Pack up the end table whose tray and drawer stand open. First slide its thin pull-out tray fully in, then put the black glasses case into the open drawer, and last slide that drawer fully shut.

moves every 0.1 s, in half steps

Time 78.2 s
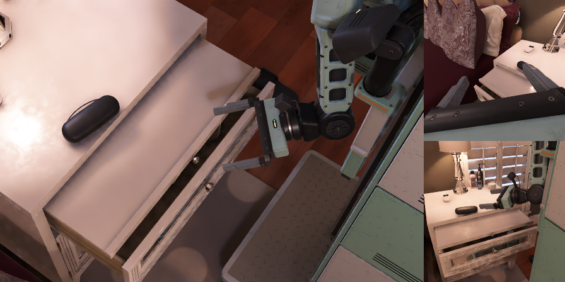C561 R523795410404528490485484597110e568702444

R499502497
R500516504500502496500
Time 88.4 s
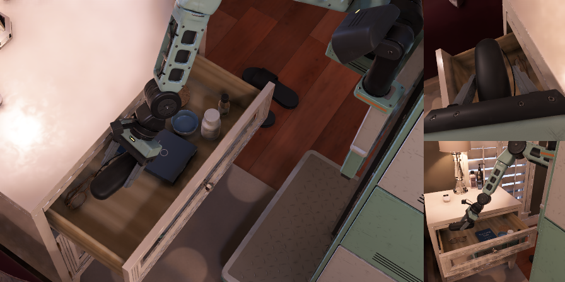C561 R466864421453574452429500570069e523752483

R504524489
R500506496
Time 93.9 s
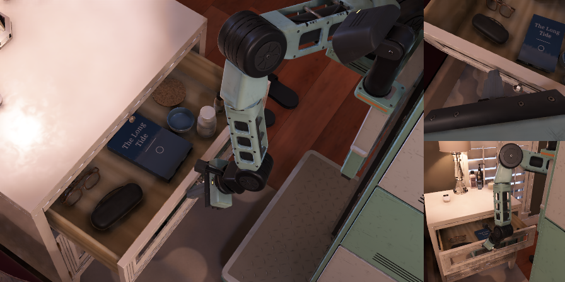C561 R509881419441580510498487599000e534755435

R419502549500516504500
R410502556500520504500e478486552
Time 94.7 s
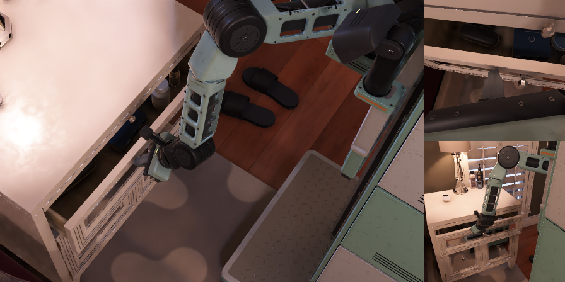C561 R475881442441577525528490596000e527759450

R423500550500514504500e489496538
R436500541500510504500
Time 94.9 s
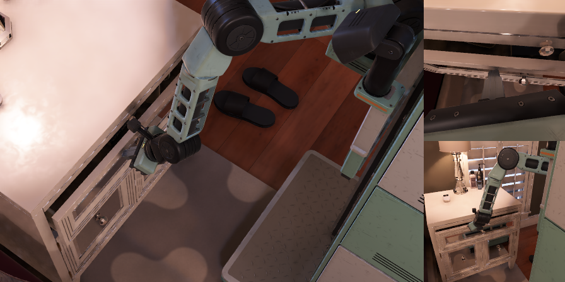C561 R468881447442577527532491594000e526761452

R452500529501506503500
R463500522
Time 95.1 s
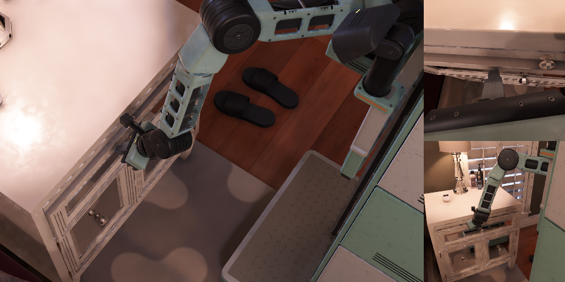C561 R464881450442576528534491594000e525762454

R474500517502502501500
R475500515
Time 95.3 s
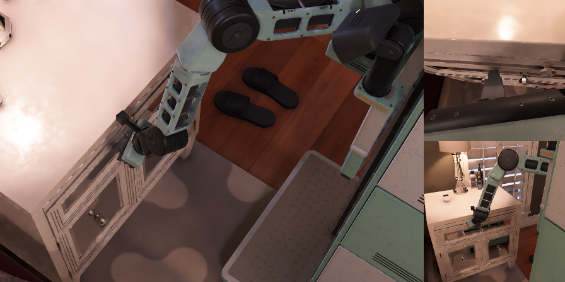C561 R462881451442576529534491594000e524762455

R481500512
hold
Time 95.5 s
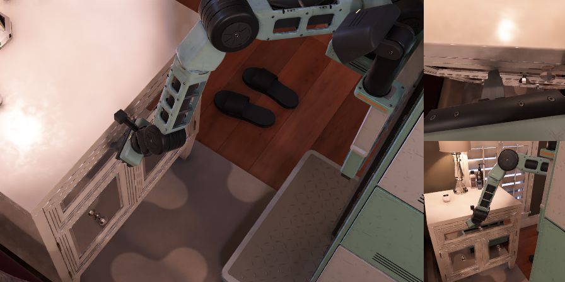C561 R462881451442577528534491594000e524763456

hold
R510494492
R530484478502502504540
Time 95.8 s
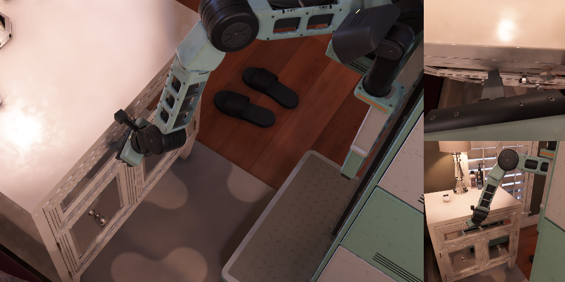C561 R462881452442576529534490593000e524762456

R552472456501500503540
R563460449502500501540
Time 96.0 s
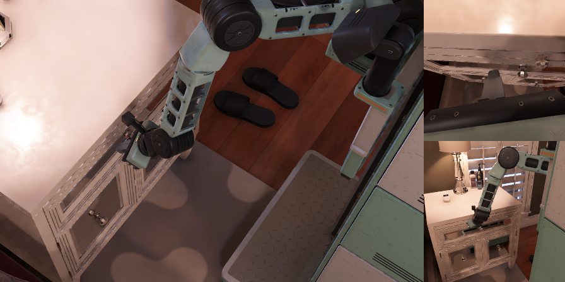C561 R467878448441576529535491593000e525759454

R562448451500500500540e526420483
R557442455500500500540
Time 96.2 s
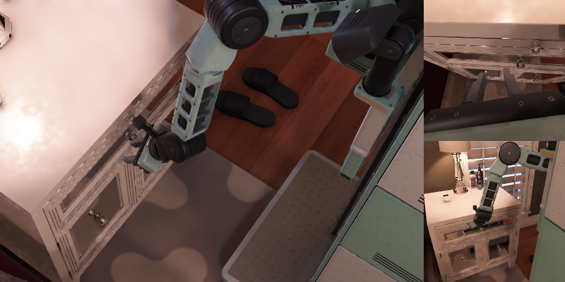C561 R474873443441576529534491593040e528753450

R543446467501500498540
R528458477501502498540
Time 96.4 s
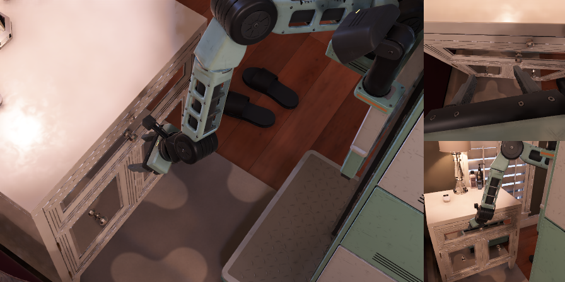C561 R479867440441576529534491594080e530747449

R513476487501502498530
R505492491
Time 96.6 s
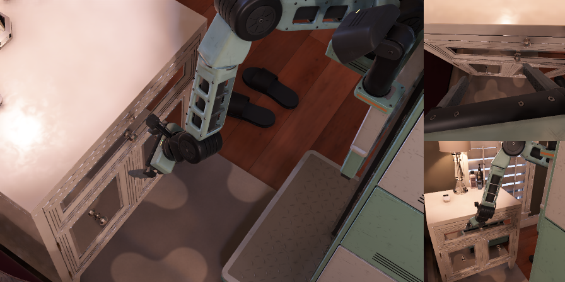C561 R481863438442576529535491593110e532744448

R499502497502500501500
hold
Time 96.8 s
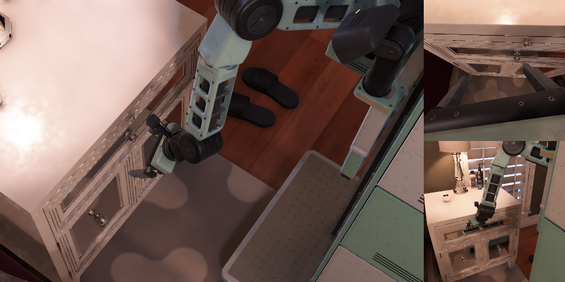C561 R481863438442576529535491593110e532744448

hold
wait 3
R498500496
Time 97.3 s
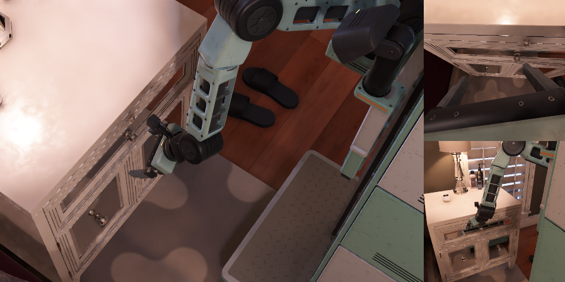C561 R481863438441575530535490593110e532744448

hold
hold
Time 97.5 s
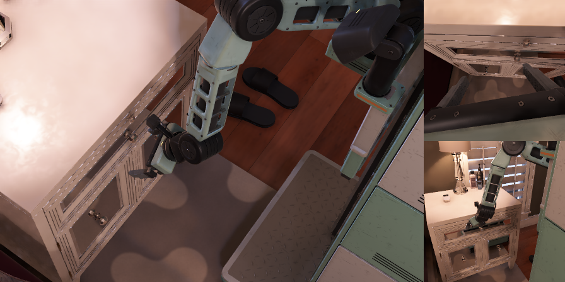C561 R481863438441575530535490593110e532744448

hold
hold
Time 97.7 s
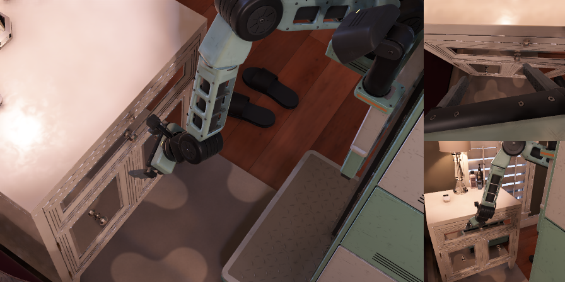C561 R481863438441575530535490593110e532744448

hold
hold
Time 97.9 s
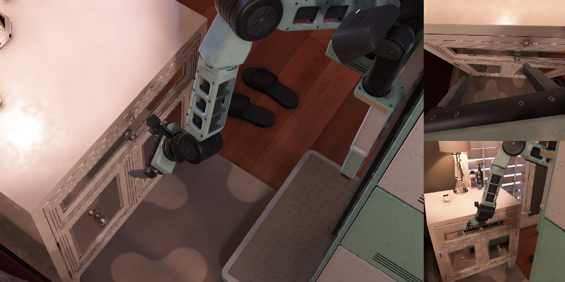C561 R481863438441575530535490593110e532744448

hold
hold
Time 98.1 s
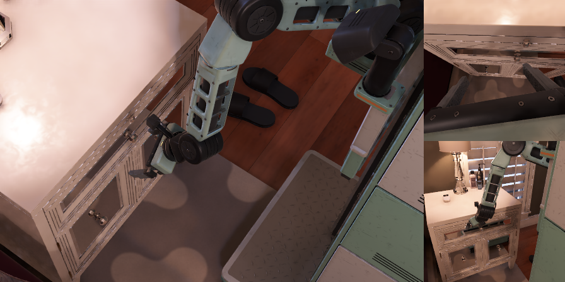C561 R481863438441575530535490593110e532744448

done
